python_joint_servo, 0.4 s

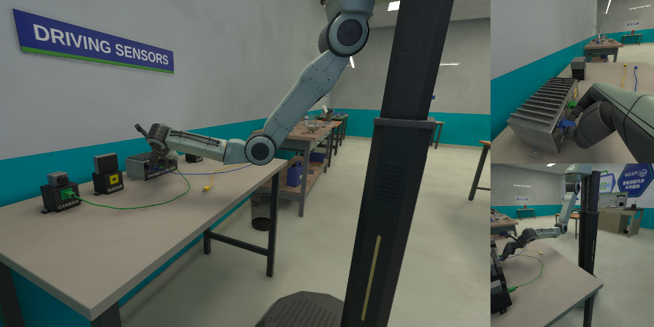R joints -35 28 73 -50 -84 125, 730 231 61, 64 12 -76, 19 -98 1, 2, tips 19 41 148, 21 71 150, 9 54 75, -13 52 68. Torso joints 637. Base. Camera -163 783 351, 58 -77 -26, -80 -60 3
arm.servo_j([-0.604, 0.493, 1.276, -0.877, -1.464, 2.185])
arm.gripper.move(0.002)
arm.move_thumb(0.019, 0.041, 0.148)
arm.move_index(0.021, 0.071, 0.150)
arm.move_middle(0.009, 0.054, 0.075)
arm.move_ring(-0.013, 0.052, 0.068)
torso.move(0.637)
base.move(0.000, 0.000, 0.000)

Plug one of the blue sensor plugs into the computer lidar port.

arm.servo_j([-0.606, 0.543, 1.182, -0.888, -1.458, 2.236])
arm.gripper.move(0.000)
arm.move_thumb(0.025, 0.066, 0.139)
arm.move_index(0.027, 0.044, 0.138)
arm.move_middle(0.009, 0.054, 0.076)
arm.move_ring(-0.013, 0.051, 0.068)
